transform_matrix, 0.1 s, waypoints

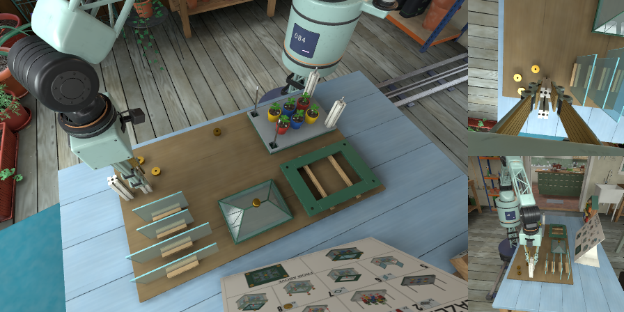R 1022 34 103, 0 0 -100, 43 90 0, 23. Base. Camera 1056 413 680, -37 -34 -86, -66 75 -1
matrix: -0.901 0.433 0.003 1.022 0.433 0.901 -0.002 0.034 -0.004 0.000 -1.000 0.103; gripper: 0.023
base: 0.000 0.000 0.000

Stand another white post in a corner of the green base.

matrix: -0.901 0.434 0.000 1.021 0.434 0.901 -0.006 0.034 -0.002 -0.005 -1.000 0.122; gripper: 0.017
